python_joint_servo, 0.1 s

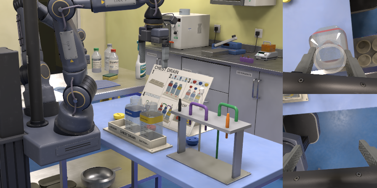R joints 45 -19 10 92 -13 95 -38, 227 -429 1270, 0 0 -100, 0 -100 0, 110. L joints 28 7 15 113 -19 60 -108, 358 312 1058, -3 -10 -99, -97 26 0, 53. Torso joints 588. Base. Camera -694 -1498 1534, 61 75 -26, 78 -63 1
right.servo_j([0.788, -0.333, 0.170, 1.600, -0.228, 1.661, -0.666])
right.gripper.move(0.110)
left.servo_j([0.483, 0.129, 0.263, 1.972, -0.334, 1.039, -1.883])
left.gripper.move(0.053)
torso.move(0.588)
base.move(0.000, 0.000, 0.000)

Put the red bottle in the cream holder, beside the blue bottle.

left.servo_j([0.374, 0.140, 0.323, 2.006, -0.344, 1.041, -1.705])
left.gripper.move(0.048)
